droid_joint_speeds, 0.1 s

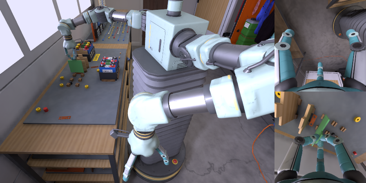R joints 92 56 -111 56 -103 88 83, 543 -540 183, 0 0 -100, 35 94 1, 0, tips 0 -11 146, 5 4 145, -5 4 145. L joints -24 114 2 126 -104 69 -68, 334 418 234, 0 0 -100, 0 -100 0, 142, tips 0 82 147, 71 -41 147, -71 -41 147. Torso joints 465. Base. Camera 438 640 729, -27 -72 -64, -94 34 1

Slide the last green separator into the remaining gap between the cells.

[0.78, 0.24, -0.40, 0.66, -0.25, 0.46, 0.18, 0.87, 0.000, 0.000, 0.000, 0.000, 0.000, 0.000, 0.000, 0.000, 0.000, 0.02, 0.00, -0.01, 0.00, 0.00, 0.01, 0.00, 0.00, 0.000, 0.000, 0.000, 0.000, 0.000, 0.000, 0.000, 0.000, 0.000, -0.003, 0.000, 0.000, 0.00]
